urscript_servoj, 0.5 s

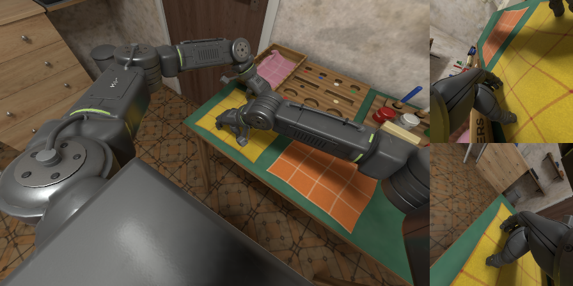R joints 79 2 -95 91 68 -48 8, 417 195 813, 10 -1 -99, 10 100 0, 64, tips 12 1 105, 17 77 105, 3 78 105, -11 78 102, -22 76 91. L joints 78 42 -88 70 120 -59 -83, 594 179 813, 21 -5 -98, 9 100 -3, 64, tips 12 -1 104, 18 -77 105, 3 -78 105, -11 -78 102, -23 -79 90. Torso joints 623. Base. Head 34 57. Camera 109 40 1280, 45 31 -84, 57 -82 0
servoj([1.3837, 0.0302, -1.6650, 1.5830, 1.1912, -0.8428, 0.1436]) # right
rq_move(52) # right
set_thumb([0.012, 0.001, 0.105]) # right
set_index([0.017, 0.077, 0.105]) # right
set_middle([0.003, 0.078, 0.105]) # right
set_ring([-0.011, 0.078, 0.102]) # right
set_little([-0.022, 0.076, 0.091]) # right
servoj([1.3591, 0.7358, -1.5308, 1.2288, 2.0882, -1.0357, -1.4571]) # left
rq_move(53) # left
set_thumb([0.012, -0.001, 0.104]) # left
set_index([0.018, -0.077, 0.105]) # left
set_middle([0.003, -0.078, 0.105]) # left
set_ring([-0.011, -0.078, 0.102]) # left
set_little([-0.023, -0.079, 0.090]) # left
set_torso([0.623])
set_base([0.000, 0.000, 0.0000])
set_head([0.6006, 0.9992])

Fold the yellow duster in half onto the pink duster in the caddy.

servoj([1.3835, 0.0258, -1.6684, 1.5759, 1.1948, -0.8473, 0.1403]) # right
set_index([0.018, 0.077, 0.105]) # right
set_little([-0.024, 0.078, 0.090]) # right
servoj([1.3500, 0.7301, -1.5245, 1.2147, 2.0991, -1.0389, -1.4726]) # left
rq_move(124) # left
set_thumb([0.016, -0.024, 0.104]) # left
set_index([0.018, -0.078, 0.105]) # left
set_ring([-0.011, -0.077, 0.102]) # left
set_base([0.000, 0.000, -0.0003])
